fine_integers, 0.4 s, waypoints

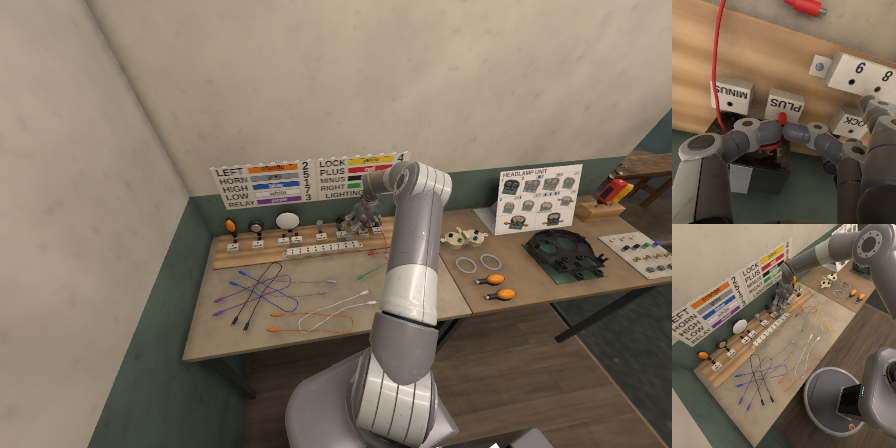R 692 -326 64, 15 -1 -99, 5 100 0, 0, tips 0 -14 159, 30 95 176, 0 9 160, -30 94 176. Base. Camera 14 123 891, 64 -29 -71, -41 -91 0
69163,-32612,6410,783,29927,-108,0,0,-1416,15872,3034,9478,17646,0,881,16002,-3034,9436,17630,0,0,0

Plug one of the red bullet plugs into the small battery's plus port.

69073,-32574,6094,791,29991,-46,1506,0,-2121,15751,3034,12396,15795,0,1897,15970,-3034,12198,15970,-3,0,3
